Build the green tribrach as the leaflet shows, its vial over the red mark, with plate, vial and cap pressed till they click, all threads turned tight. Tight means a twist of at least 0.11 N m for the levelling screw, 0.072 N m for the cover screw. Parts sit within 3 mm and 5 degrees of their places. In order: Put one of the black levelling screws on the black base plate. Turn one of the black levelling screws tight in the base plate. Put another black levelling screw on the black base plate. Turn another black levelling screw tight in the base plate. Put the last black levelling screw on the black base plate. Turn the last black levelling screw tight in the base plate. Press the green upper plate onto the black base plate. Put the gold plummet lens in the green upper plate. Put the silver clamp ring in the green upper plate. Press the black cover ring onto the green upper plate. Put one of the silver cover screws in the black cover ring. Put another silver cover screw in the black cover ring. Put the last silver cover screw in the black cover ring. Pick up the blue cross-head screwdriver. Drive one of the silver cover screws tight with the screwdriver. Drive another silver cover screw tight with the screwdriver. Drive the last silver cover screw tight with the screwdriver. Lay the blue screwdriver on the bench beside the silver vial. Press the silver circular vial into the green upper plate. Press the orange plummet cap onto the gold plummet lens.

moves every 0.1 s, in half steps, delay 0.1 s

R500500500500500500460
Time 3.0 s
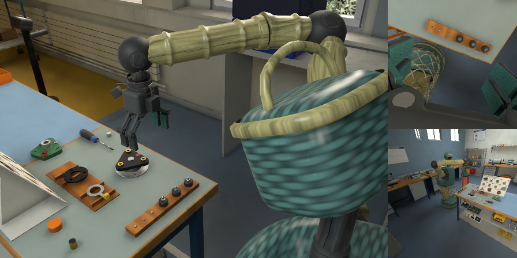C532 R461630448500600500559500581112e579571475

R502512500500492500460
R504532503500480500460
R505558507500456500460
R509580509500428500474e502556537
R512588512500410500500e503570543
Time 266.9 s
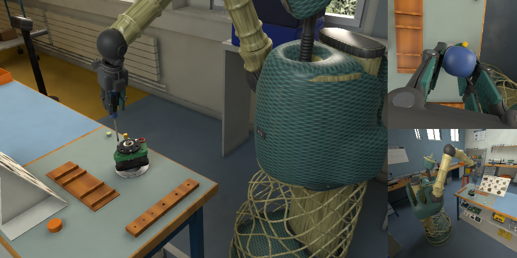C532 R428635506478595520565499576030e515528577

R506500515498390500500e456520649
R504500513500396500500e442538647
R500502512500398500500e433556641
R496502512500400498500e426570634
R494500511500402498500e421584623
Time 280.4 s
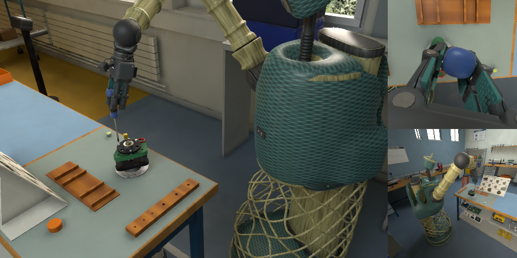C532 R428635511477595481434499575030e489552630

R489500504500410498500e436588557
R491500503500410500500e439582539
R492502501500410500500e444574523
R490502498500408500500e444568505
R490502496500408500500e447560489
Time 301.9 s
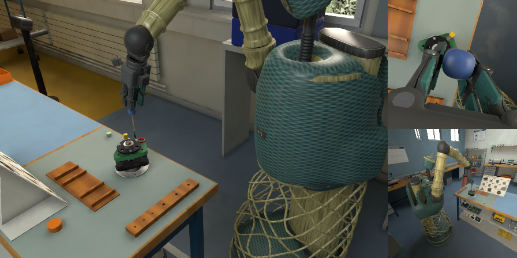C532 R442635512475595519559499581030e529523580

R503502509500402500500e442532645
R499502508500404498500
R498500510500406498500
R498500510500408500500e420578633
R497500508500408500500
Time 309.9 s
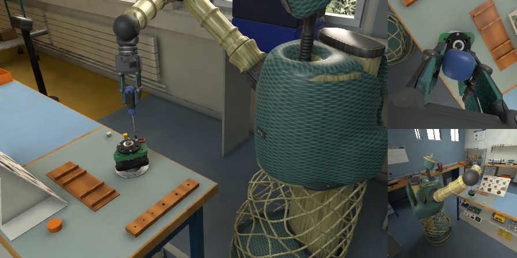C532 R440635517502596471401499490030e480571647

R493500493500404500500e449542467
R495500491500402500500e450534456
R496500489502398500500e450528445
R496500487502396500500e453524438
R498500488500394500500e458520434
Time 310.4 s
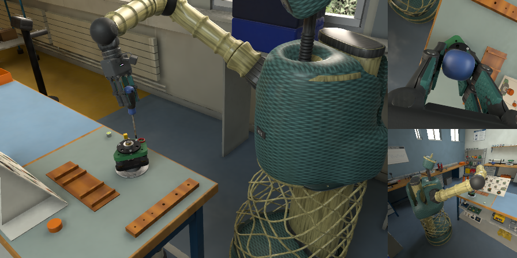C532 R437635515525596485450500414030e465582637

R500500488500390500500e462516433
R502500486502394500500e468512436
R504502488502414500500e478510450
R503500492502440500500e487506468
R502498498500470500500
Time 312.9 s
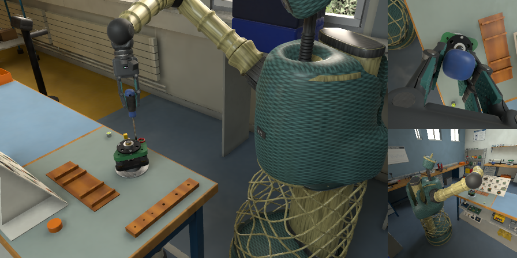C532 R440638516501595470401498490030e480570647

R507506495503592496500
R507506495503592496500
R511506494502592498500e565408438
R511506496500594498500e566410419
R507506493501596496500e571408402
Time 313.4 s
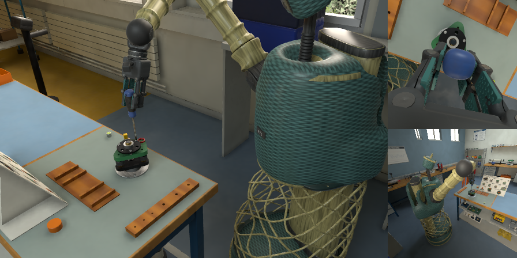C532 R442638516480595477423499563030e494552638

R504506490501600494500e572412382
R506506489501604496500e572420366
R506506489500606498500e568434357
R502506488500608498500e560450356
R497506491498612498500e550468356
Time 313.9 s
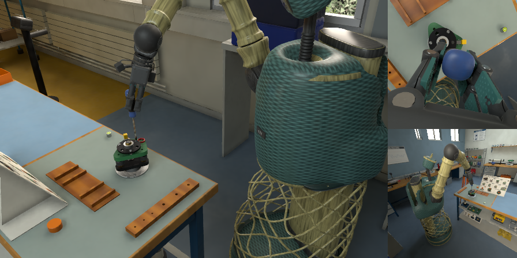C532 R443638513471595505517500599030e517527598

R493504493498614498500e540482363
R493504493500600500500e527494383
R492504497500576500500e516500413
R498498500500542502500e512500453
R500488500502510502500
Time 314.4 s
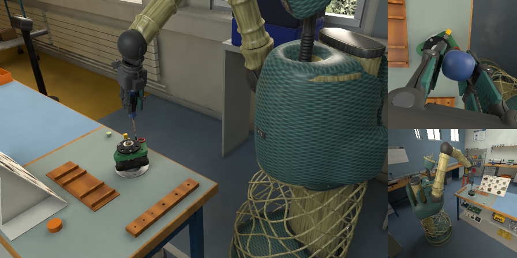C532 R441638511486596524585499553030e523525574

R504482501502482502500
R504484503500458500500e499496546
R505492505500432500500e485500583
R505498509500406500500e470508613
R507500509500394500500e458520633
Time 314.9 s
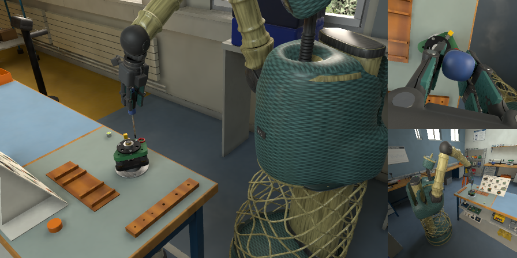C532 R442635512477596518561499579030e521525589

R505500509500392500500e444536643
R502502511500394500500e434554643
R498502510500394498500e424570642
R496500510500396498500e418584631
R495500507500402498500e421592613
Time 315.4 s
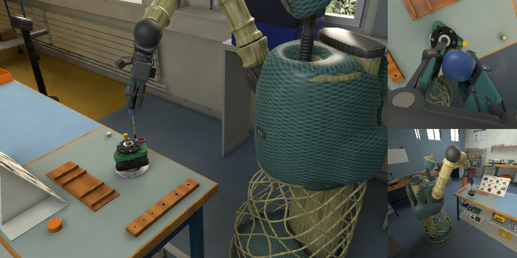C532 R443635514472596493472499596030e507536620

R495502505500406500500e424594593
R493502505500406500500
R491500505500406498500
R489500502500406498500e435586538
R492502501500406500500e438580522
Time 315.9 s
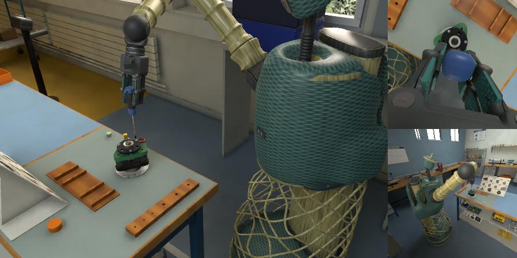C532 R441635516492596473404500527030e484565646

R492502499500406500500e442568505
R492500497500406500500e445554489
R495500495500406500500e447546475
R493500493500404500500
R493500493500400500500
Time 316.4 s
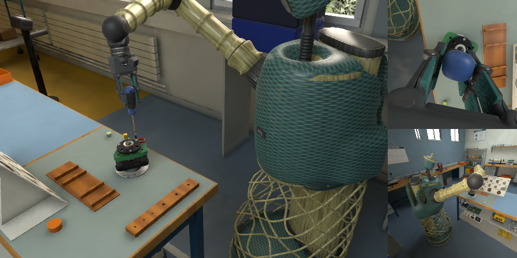C532 R439635516516596477419499441030e469580642

R496500489502398500500e452528444
R496502487502394500500e453526438
R498502486502392500500e458520434
R502500486502390500500e464516435
R504500488502402500500
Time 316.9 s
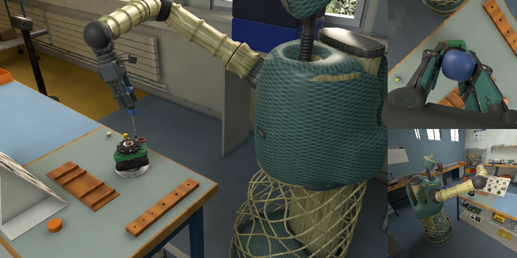C532 R437636514528596499497499400030e459586629

R506500491502424500500
R503498496500452500500e498490475
R502498500500480500500
hold
R500500498500500500500
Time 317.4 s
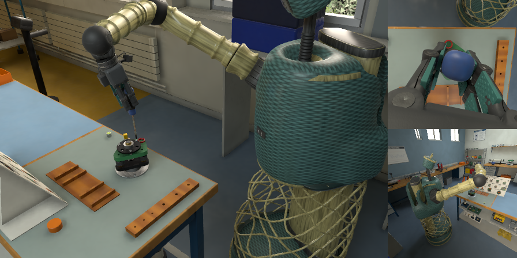C532 R438636512524596515554500416030e456586620

R498500498
R498502498
R502508500500500502500
R502514500
R502512498
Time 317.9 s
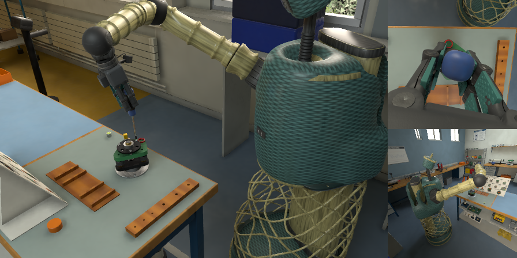C532 R438637512523596515555500416030e455586620

R500508500500512500500
R500506502500532500500
R499506508498560500500
R500506510498586500500e523494548
R501506508500600500500e528490555
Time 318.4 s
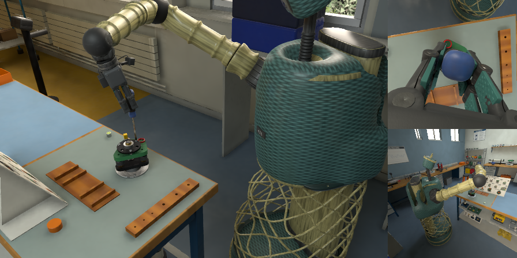C532 R437638513527596506524499403030e459585627

R503506509500606500500e533484556
R505506507500606500500e537480557
R507506507500606500500
R505506505500604498500
R506506503500602498500e547464534
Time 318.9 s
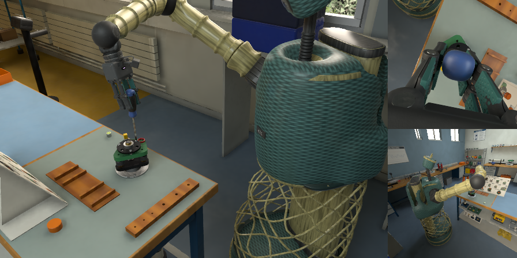C532 R438638516519596480431498427030e470578642

R506506501502600498500
R508506503500598498500
R508506501500598498500e557438499
R509506497502596498500e558428479
R507506495503596496500e561416459
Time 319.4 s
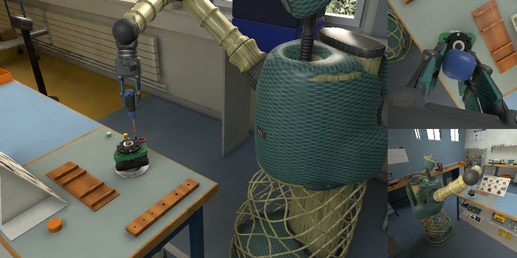C532 R440638516498596471400499504030e482567646

R511506494502596498500
R511506494502596498500e573404423
R507506493503598496500e572408404
R505506493501600496500e575412385
R503506492501602496500e578418369
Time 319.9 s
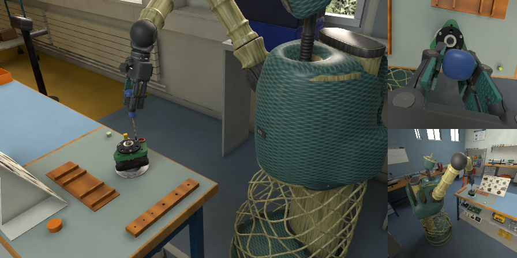C532 R442638515475596486451500587030e507537622

R504506490501604496500e574432358
R503506492500590498500e559454374
R501504494500568498500e540474405
R501498496500536498500
R500486498500506498500
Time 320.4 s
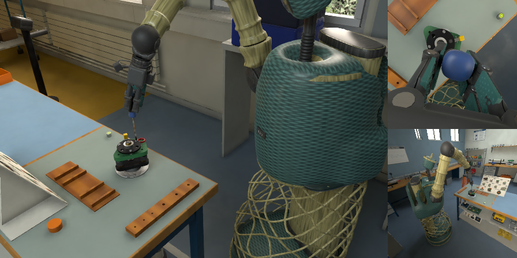C532 R442638513473596508527500596030e521525595

R504482501500480500500
R503486505500458500500e475516567
R503494509500434500500e451534600
R496500510500412498500
R496502510500402498500
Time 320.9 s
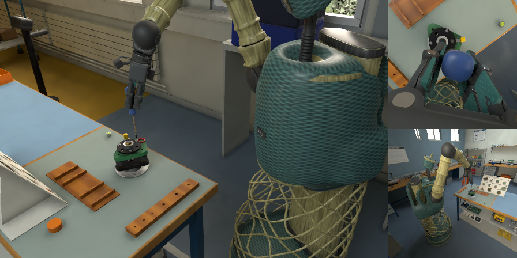C532 R443635514472596498488499599030e512532615

R496500510498402500500e415586624
R495502507498402500500e413596612
R493502507500404500500e419598586
R493502505500406500500e425596565
R492500501500406498500
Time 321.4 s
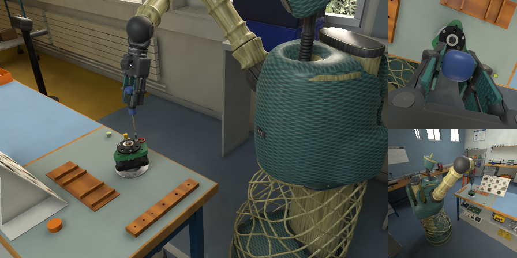C532 R441636516484596477417499556030e494552639

R492500499500406498500e433580526
R490502498500406500500e438572510
R492502497500406500500e442562497
R493500495500404500500e444552483
R493500493500402500500e448542469
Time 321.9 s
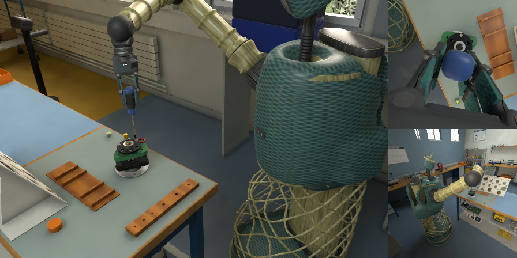C532 R439636516510596474408500461030e473576644

R495502493500398500500e450536457
R495502491500400500500
R497500491500416500500
R500498490502440500500e474514463
R501498496500466500500e485510479
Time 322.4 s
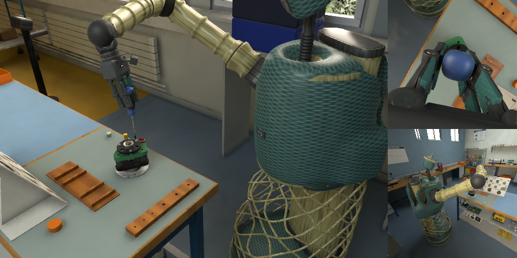C532 R437636515527596491470500404030e462583633

hold
hold
hold
R502500500
R502502498502500498500
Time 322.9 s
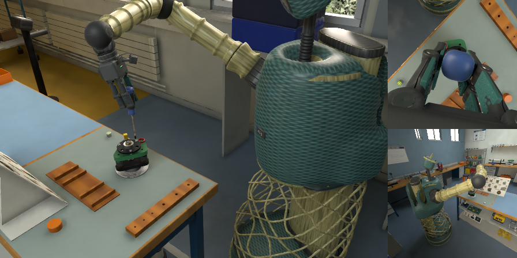C532 R437636514527596494480499402030e462583632

R502504498
R501504496
R500506498
R500506500
R500510500
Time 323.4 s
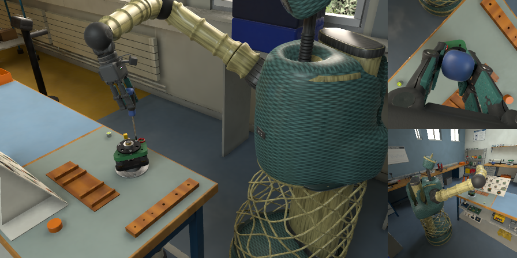C532 R438637514528596495480501402030e462583631

R502510500500504500500
R502506500500524500500
R502506502500548500500
R503506507498574500500e527490545
R505506509498596500500
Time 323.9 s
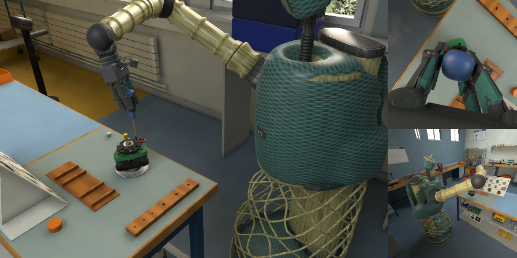C532 R438638515526596487455500411030e466582637

R507506505500602500500e545472548
R506506503502598498500
R508506499502596498500
R508506501500594498500
R508506501500592498500e555438497
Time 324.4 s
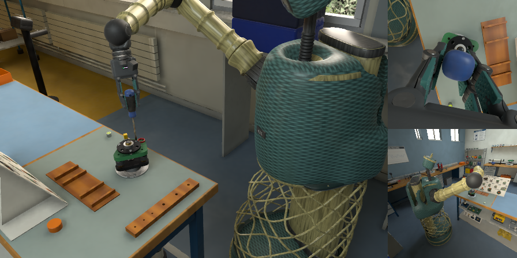C532 R439638516507596472403500475030e476573646

R509506497502592498500e556430477
R511506496502594498500e562416457
R509506495503594496500e567406438
R509506493503594496500e570404418
R508506491503594496500
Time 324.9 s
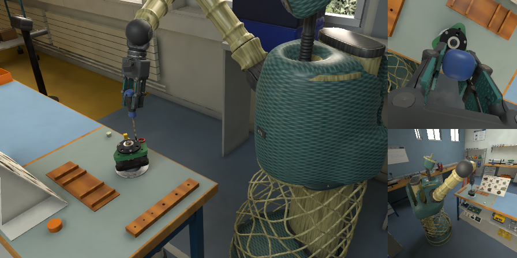C532 R441638516482595475419500559030e494552639

R507506493501598496500
R504506490501602496500e578418369
R504504490500602498500e569434359
R502504490500600498500e563450362
R499504492500584498500
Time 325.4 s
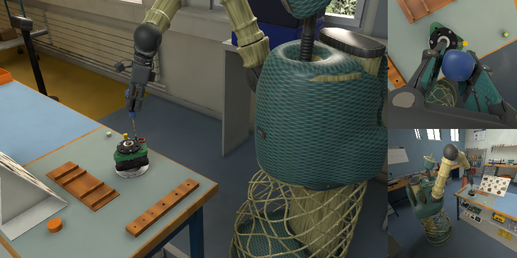C532 R442638514470596502508500600030e518527600

R499504494500564498500
R501504496500536500500
R500504498500514500500
hold
hold
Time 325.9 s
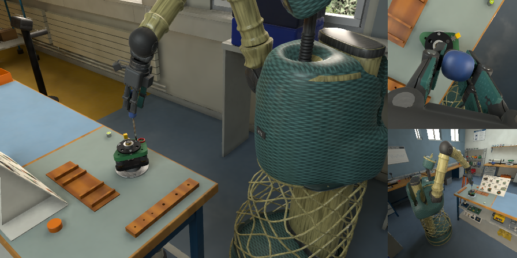C532 R442638513474596513544500590030e523525588

R502504500500492500500
R502500500500482500500
R501492504498484500500e491504533
R501482504498490500500e493504529
hold
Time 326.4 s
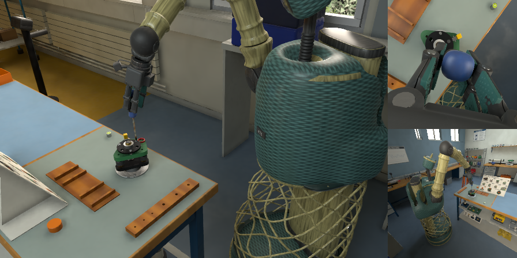C532 R442638513473596510536500593030e522525592

R502494498
hold
hold
hold
hold
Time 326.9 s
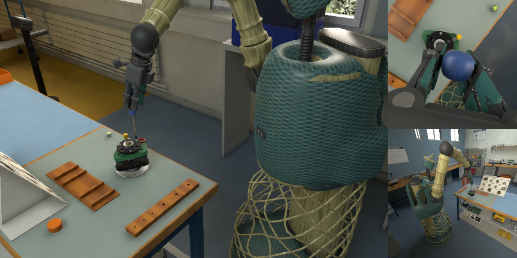C532 R442636513472596509534501594030e522525594

R497480504500500498500
R497466518499502496500
R495476556491502491500e491512578
R490494588486502484500e475528618
R485508603483504477500e466542634
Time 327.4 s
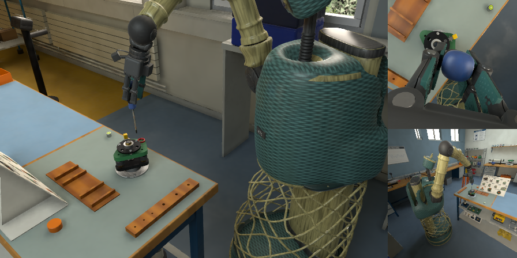C532 R442631518476597507535502594030e522526603

R483514603482506473500e464552634
R488514599480506470500e466562632
R488512599479506468500e469572629
R488512601479508466500e470580623
R482512596479508464500e466584610
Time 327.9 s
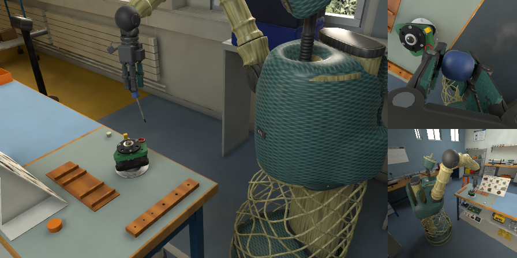C532 R438634550504599487542510590030e512546648

R459514580478506462500
R434516560478506460500
R417516527480506460500e418554491
R409512499480506462500
R410508483481506465500
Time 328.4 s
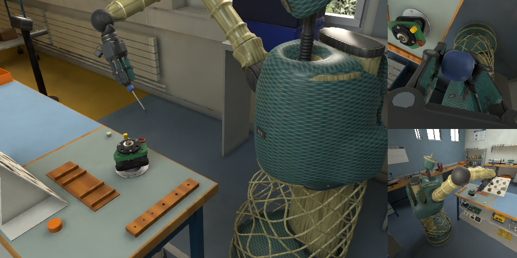C532 R424638566534588467551512585030e498562658

R408508481481506465500
R408510483481506465500
R407512485481506467500e404568442
R408516481483504467500e409576437
R414522482485504469500
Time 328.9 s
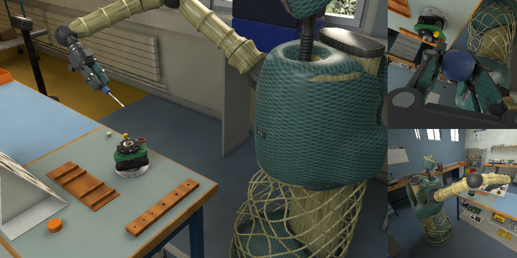C532 R399641563559565451559508581030e472577643

R422536481486504471500e419576424
R444564485486502471500e431582436
R467588489488502476500e445588465
R487600494491502482500e459586491
R497604495494500487500e474574496
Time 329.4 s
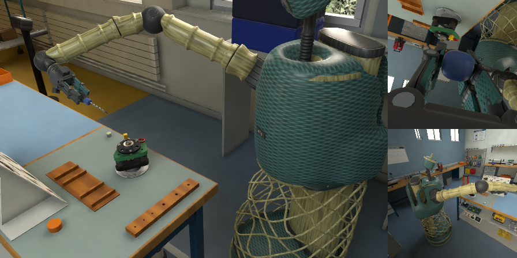C532 R381655560572540443562501579030e451600627

R499602496
R501600494
R503592496
R502578500
R500554500
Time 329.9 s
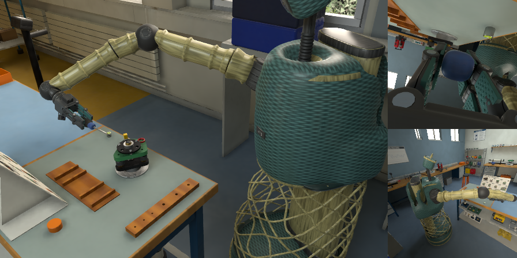C532 R380685559574534442562500579030e444618623

R500532498
R502522498
R502518498
R500514498
R500508498
